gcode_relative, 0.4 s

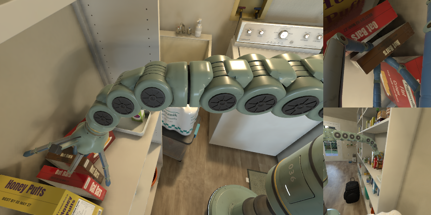R 838 111 179, 54 23 -81, 13 -97 -19, 28, tips 0 -21 191, 122 -40 179, 11 16 191, -11 16 191, -122 -40 179. Camera 517 240 676, 15 -62 -77, -97 -22 -1

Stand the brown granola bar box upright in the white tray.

G91 G1 X-13.9 Y1.2 Z18.9 A-2.8 B-4.2 C-3.0 S12.0
M100 (index) -7.6 2.8 4.7
M100 (middle) 0.9 -0.5 1.2
M100 (little) 14.2 4.3 6.8
